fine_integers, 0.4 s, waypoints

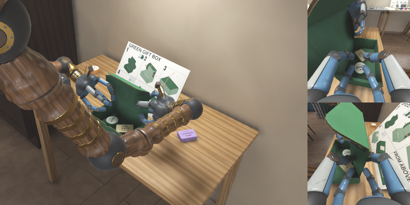R 702 -84 145, 7 86 -50, 72 -39 -57, 44, tips 0 -31 179, 33 0 179, 0 33 179, -33 0 179. L 641 91 119, 13 -90 -41, -67 -38 64, 43, tips 0 31 179, 31 0 179, 0 -31 179, -32 0 179. Base. Camera -106 -717 943, 65 47 -60, 62 -78 7
70228,-8416,14485,-19852,-8022,-5532,4437,0,-3138,17902,3331,42,17929,22,3259,17950,-3312,24,17929,64052,9069,11883,19340,-6525,5992,4281,0,3139,17867,3113,-23,17892,-3,-3102,17909,-3174,-38,17926,0,0,0

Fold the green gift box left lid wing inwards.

70486,-7116,14272,-19900,-8010,-5536,1999,0,-1998,17514,1715,-3,17356,22,1615,17356,-1746,24,17339,63937,9049,11075,19119,-6477,6044,5756,0,3086,17887,3193,17,17824,-1097,-4627,18254,-3696,-1040,18040,-2,48,0
